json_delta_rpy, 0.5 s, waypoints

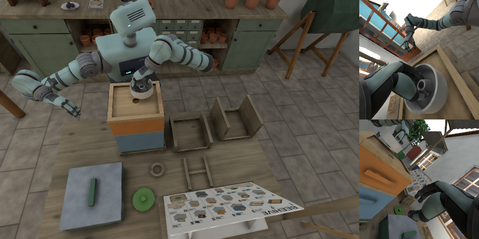R 400 -362 349, 39 27 -88, 72 50 48, 30, tips 13 18 105, 21 61 105, 5 60 105. L 417 -62 406, 0 0 -100, -3 100 0, 23, tips 12 -21 104, 20 -57 105, 5 -57 105. Base. Camera 975 -218 985, -47 32 -82, 47 88 8

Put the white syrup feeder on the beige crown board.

{"right": {"position": {"x": -0.2, "y": 0.7, "z": 0.3}, "rotation": {"roll": -0.1, "pitch": 0.0, "yaw": 0.0}, "thumb": {"thumb_x": -0.1, "thumb_y": 0.0, "thumb_z": 0.0}, "index": {"index_x": 0.0, "index_y": -0.8, "index_z": 0.5}, "middle": {"middle_x": 0.4, "middle_y": 0.6, "middle_z": 0.7}}, "left": {"position": {"x": -0.1, "y": 0.7, "z": 0.2}, "grip": 0.11, "thumb": {"thumb_x": 1.0, "thumb_y": -13.6, "thumb_z": -3.7}, "index": {"index_x": -1.0, "index_y": 7.0, "index_z": -1.8}, "middle": {"middle_x": -0.2, "middle_y": 7.0, "middle_z": -2.3}}, "base": {"forward": 2.3, "left": -15.3, "turn_left": 1.6}}
